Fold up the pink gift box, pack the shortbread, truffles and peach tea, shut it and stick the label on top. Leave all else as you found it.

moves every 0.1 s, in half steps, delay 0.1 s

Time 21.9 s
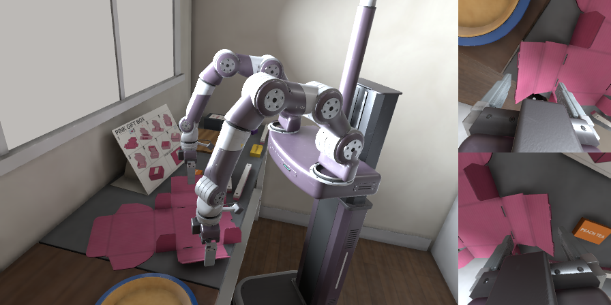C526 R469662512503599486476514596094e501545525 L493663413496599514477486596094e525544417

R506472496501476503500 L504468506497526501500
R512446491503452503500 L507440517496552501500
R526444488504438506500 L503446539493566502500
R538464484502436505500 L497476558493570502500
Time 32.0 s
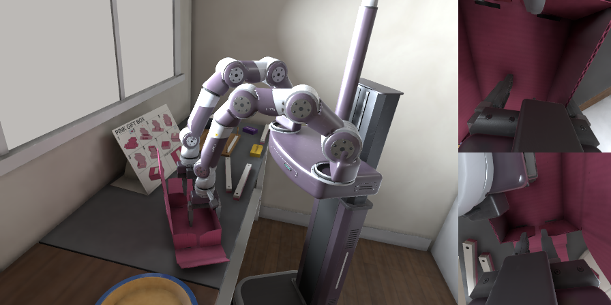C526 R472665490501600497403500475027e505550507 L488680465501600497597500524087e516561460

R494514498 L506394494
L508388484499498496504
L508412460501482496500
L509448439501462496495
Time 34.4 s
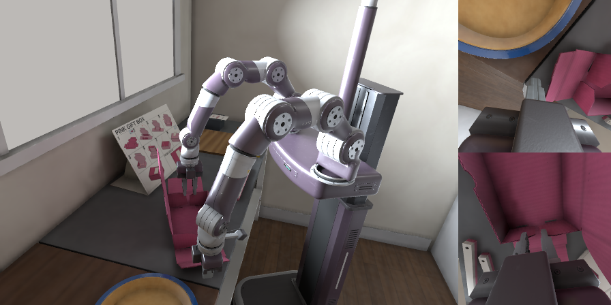C526 R472665490501600497403500475027e505550507 L495670396496598517476482595000e527554405

hold
hold
L497500503
hold
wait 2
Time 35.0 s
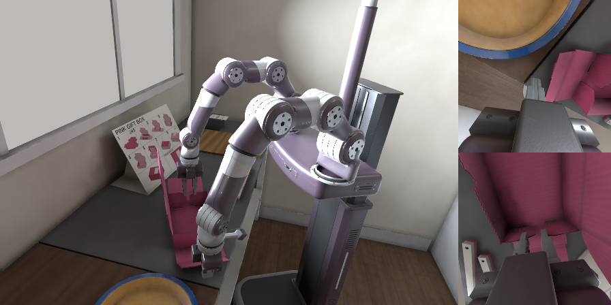C526 R472665490501600497403500475027e505550507 L495670397495598517476483596000e527554405

L499514510
L500524519500498500500
L498516525
L495496526500498500526
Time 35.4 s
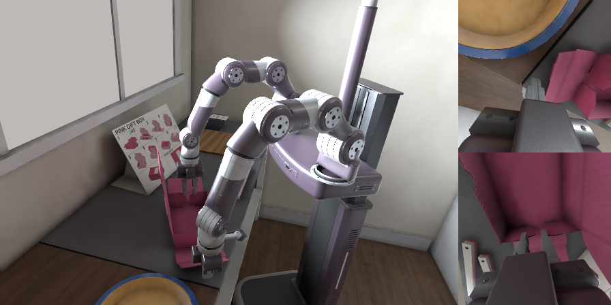C526 R472665490501600497403500475027e505550507 L495674399496598517475483595000e526555405

L492474529
L491460533501500498533
L487458542504500499500
L486464552508500503518
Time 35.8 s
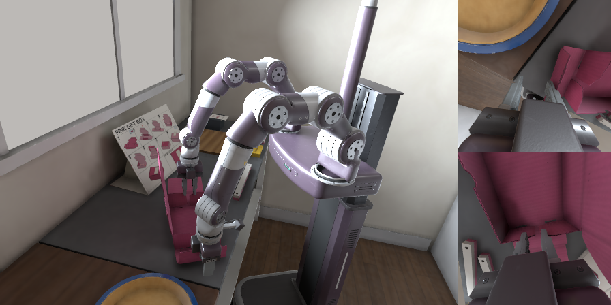C526 R472665490501600497403500475027e505550507 L494668405496598517475482595048e525551410

L483470560513500505500
L480478569518500504507
L480490576522500504500
L479500577525500507500
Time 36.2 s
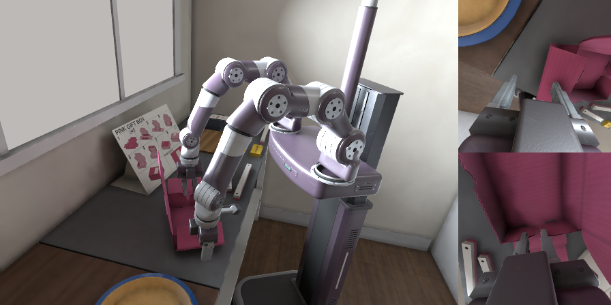C526 R472666490500600497403500475027e505550507 L490662418493596527475472593072e526547415

L480508576527500507500
L481512572525500507493
L483512566
L484510558496502499485
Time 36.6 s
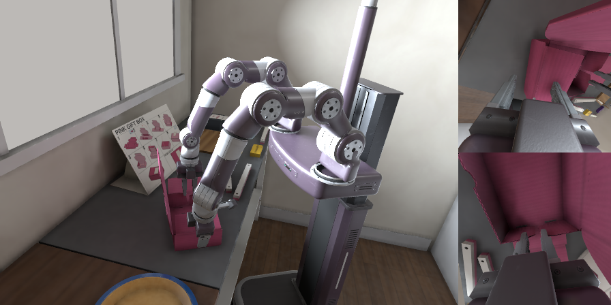C526 R472666490500600497403500475027e505550507 L486663433488590543477456587065e524550418

L493516538468502489500
L499524515445502483500
L499534502444500485500
L497544497457500491493
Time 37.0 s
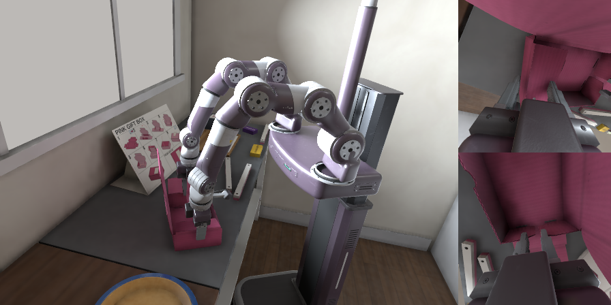C526 R472666490500600497403500475027e505550507 L485667439496598519475481595057e519549430

L498550493472500494500
L500548487484502497490
L503532484492500499500
L504514482496500501485
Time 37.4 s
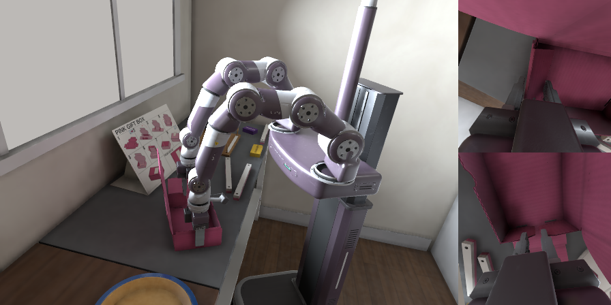C526 R472665490501600497403500474027e505550507 L485677437500600501475499597041e514555438

L501504485497500516500
L498496489496500535500
L496490494497500545500
L495484496496500547500
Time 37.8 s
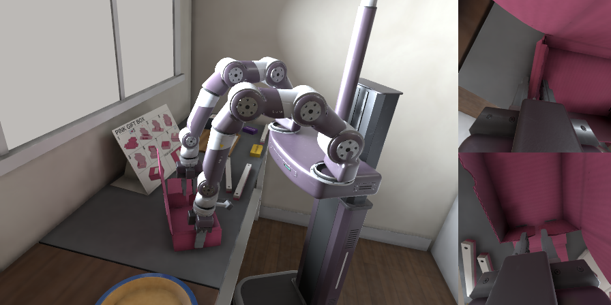C526 R471665490501600496403500474027e505550507 L485677435483599499474497597026e515555437

L493482495497500545500
L493482495494500542503
L496492494483498536500
L498502489469496527481
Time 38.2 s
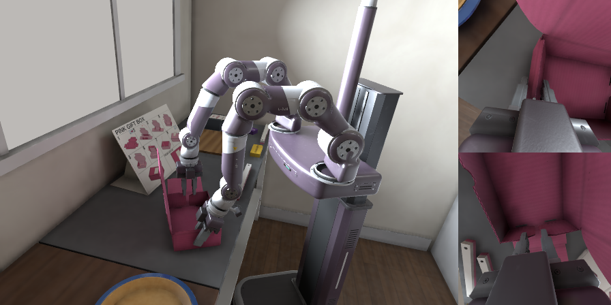C526 R471665490500600496403499475027e505550507 L483674435453588496477492597029e518554437

L500506489474496514500
L499508496
hold
hold
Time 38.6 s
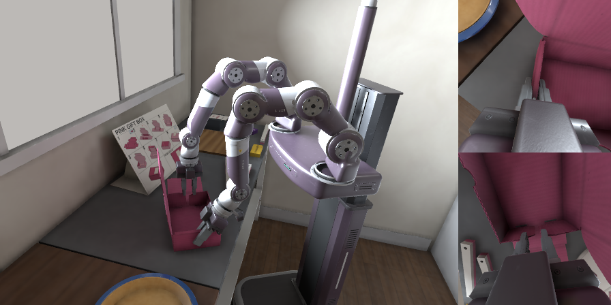C526 R471665490500600496403499475027e505550507 L483675434445582485475501597014e518558443

hold
L500514500496500499509
L500520500
L500526500498500499509
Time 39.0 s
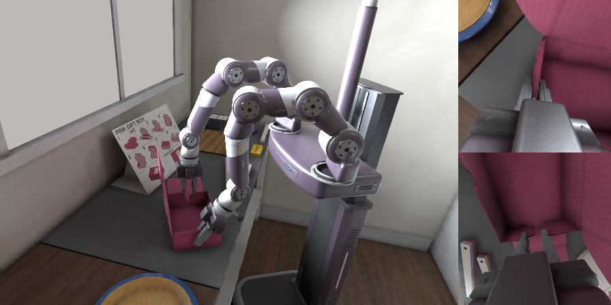C526 R471665490500600496403499475027e505550507 L483675434445582484475502597016e518559443

L500528500
L501526498
L499530497
L499530497
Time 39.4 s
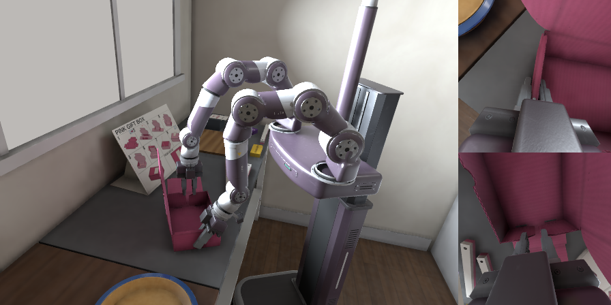C526 R471665490500600496403499475027e505550507 L484678434447583484474502597016e517561443

hold
Le481530506
Le481532506
hold
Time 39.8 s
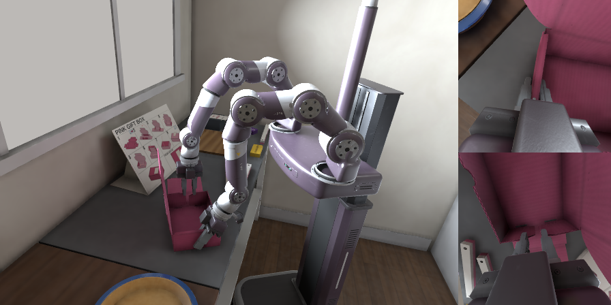C526 R471665490500600496403499475027e505550507 L484678434448584484474502597016e516561443

hold
L496514499495502507504
L496508499
L496506501495502509504
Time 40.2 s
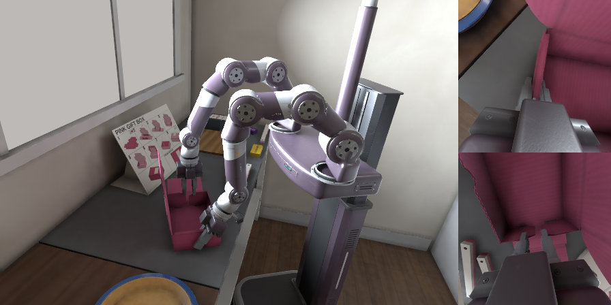C526 R471665490500600497403499475027e505550507 L484679434448584484474502596014e515561443

hold
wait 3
L496510501
L496516501495502507500
L496520501
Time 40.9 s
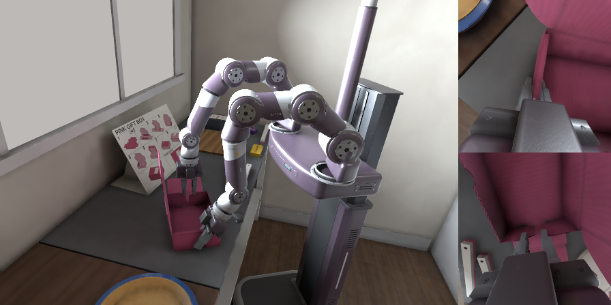C526 R471665490500600497403499475027e505550507 L484678434448584485474501597013e515561443

L496522499
hold
hold
L496522499495502507490
hold
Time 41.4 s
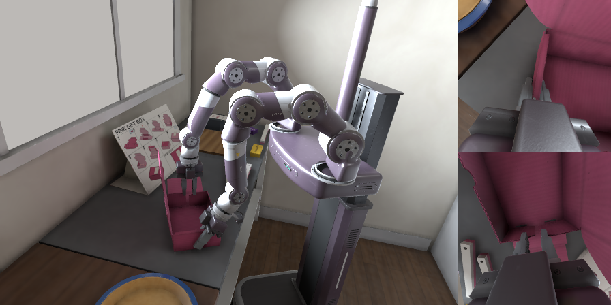C526 R471665490500600496403499475027e505550507 L484678434448584485474501597013e515561443

hold
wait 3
L496524499494502506507
hold
L496526499
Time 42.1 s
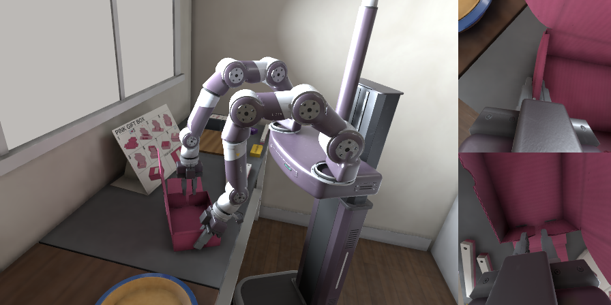C526 R471665490500600496403499475027e505550507 L484678434448584485474501597013e515561442

hold
hold
L492520499493500514500
L488512498490500522500
L486506497488500528500
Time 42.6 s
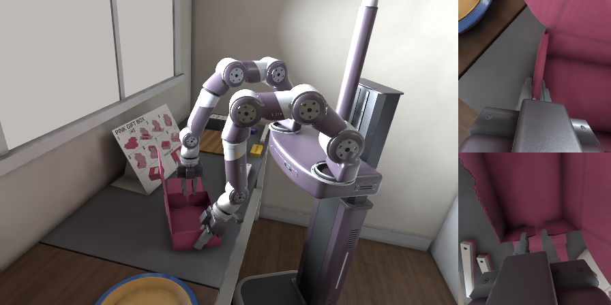C526 R471665490500600496403499475027e505550507 L484678434447584485475501597013e515562443

L484504497489500532500
L488506498489500526507
hold
hold
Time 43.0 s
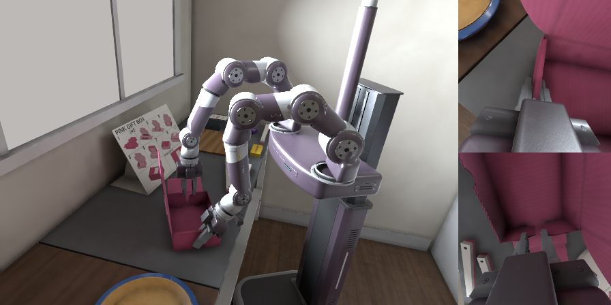C526 R471665490500600497403499475027e505550507 L482677434439578483474501597014e516563444

hold
L494514500
L494514500493500513500
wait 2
L494518500
L494520500
L494522500
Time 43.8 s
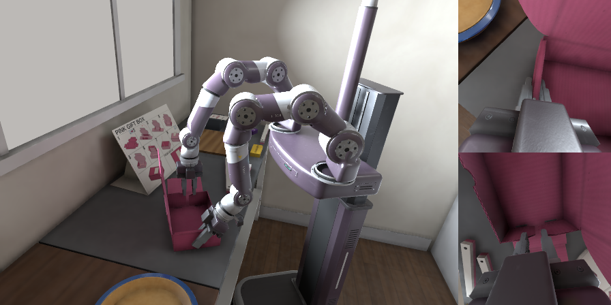C526 R471665490500600497403499475027e505550507 L482677434439577483475501597013e516564444

L494524500
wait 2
R497512501 L496518499496500505500
R494512500501500498497 L498512499497500497500
R492512499 L500508500500500487500
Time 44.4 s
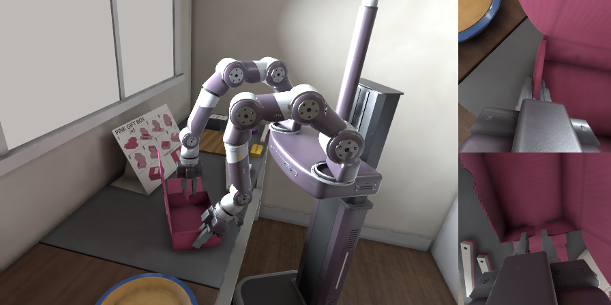C526 R471665490500600497403499475027e505550507 L482677434440578483475501597014e516563444

R490514499499500502497 L500504500502500482500
R492512499499500502500 L500500500501500485500
L500500500
L498502499496498505500
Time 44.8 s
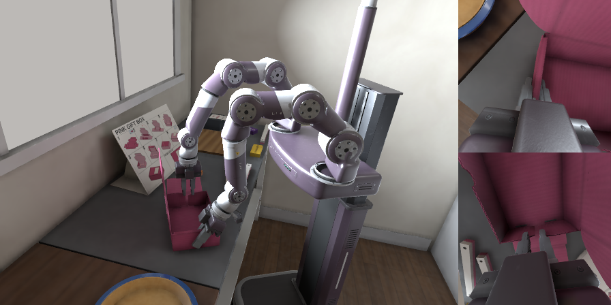C526 R470666490501600497403500475021e504551507 L483677434447583485475502597014e516560443

L496502499495500515500
L494504498493500521500
L494508498492500523500
L494514498491500520500
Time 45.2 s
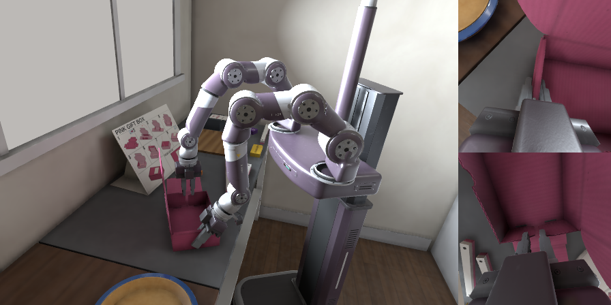C526 R470666490501600497403500475021e504551507 L482677434441579484475501597014e516562443

L496518499492500516500
L498520499
hold
hold
L499520497490498509490
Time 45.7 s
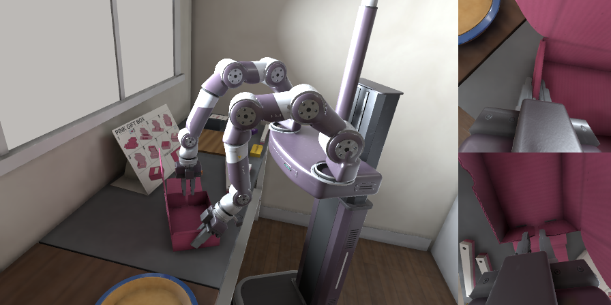C526 R470666490500600497403500475021e504551507 L481676433438577483475501597013e516564443

L500520494487500508510
L500520494485500507504
L501522492485498507500
L500524494
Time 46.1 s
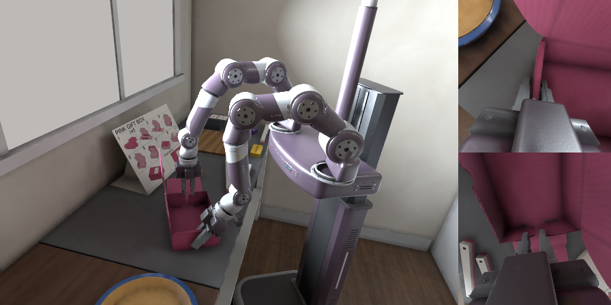C526 R470666490500600497403500475021e504551507 L481676433438576481476505597017e516564444

hold
L499526496
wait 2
R494510498 L499518497496498505500
R491510497500500500494 L498508499499498502500
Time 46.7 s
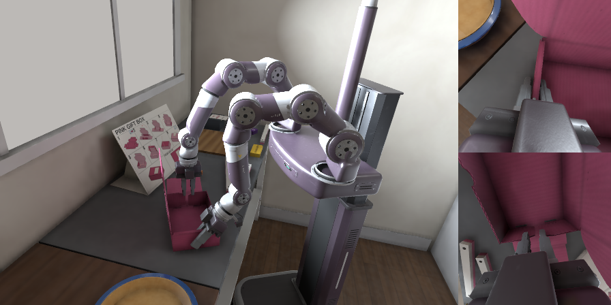C526 R470666490500600497403499475021e504551507 L481676433438576480476506597018e516564445

R489510496 L498500499502498501500
R489510496500500500495 L497492501504496499500
L497490501504498501500
hold
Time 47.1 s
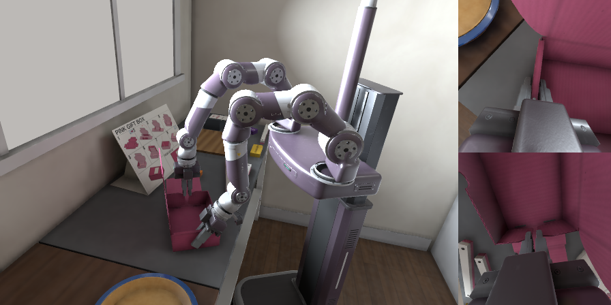C526 R469666489501600497403500475009e504552507 L482676434442579482475504597017e516561444

hold
hold
hold
R500508500499500502503
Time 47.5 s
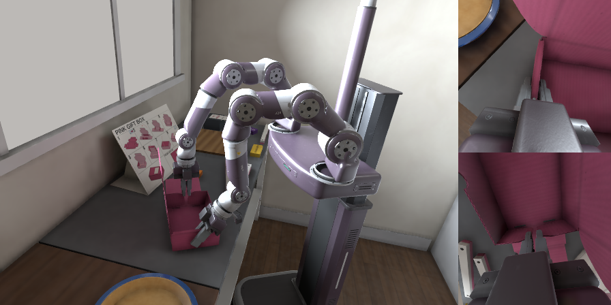C526 R469666489501600497403500475009e504552507 L481675434441579483475503597017e516561444

R500508500499500502503 L500500500500498500494
R500508500
L500500500500500500496
hold
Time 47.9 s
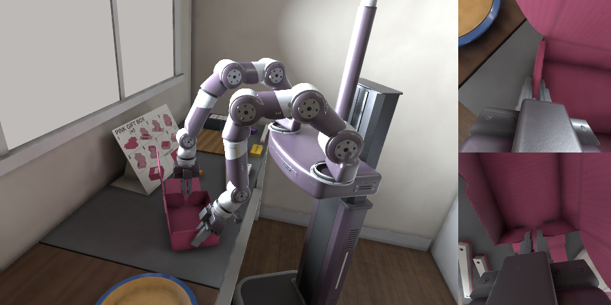C526 R469666489500600497403499475011e504551507 L481675433441579483475502597013e516561444

R500508500500500500497 L502498501500500500496
L502498501500500500504
R500508500
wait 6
L504500499
hold
hold
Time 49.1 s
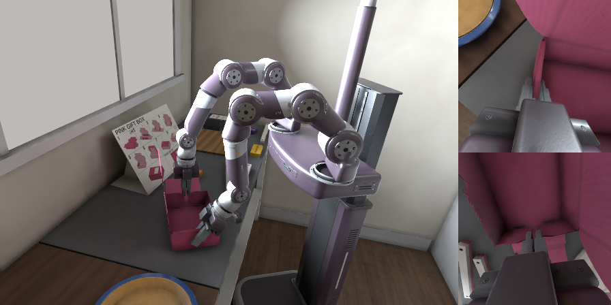C526 R468666489500600497403499475007e504551507 L481675433441579483474502597013e516561444

hold
L503506499497502501507
L501510498497502503500
L498512499495502507500
L498516499497502509500
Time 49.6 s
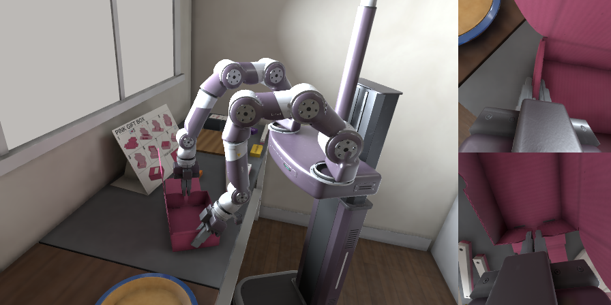C526 R468666489500600497403499475007e504551507 L481676433440578483474502597013e516562444

L499522497497502509507
L499526497495502509500
L499526497495502507507
hold
